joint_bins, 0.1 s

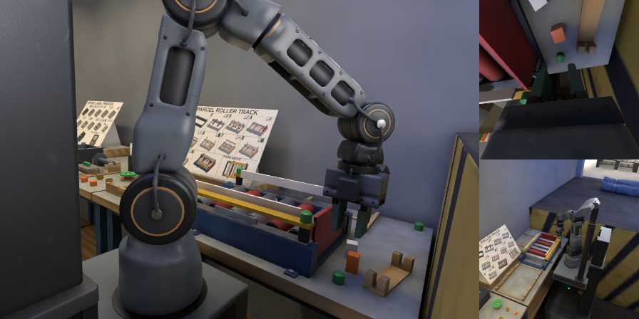R joints 45 1 124 -1 56 -43, 294 -239 105, -2 1 -100, -4 -100 -1, 31. Torso joints 434. Base. Camera -223 -362 299, 79 59 -17, 60 -80 6

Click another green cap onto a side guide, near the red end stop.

127 137 128 125 126 143 84 128 128 128 128
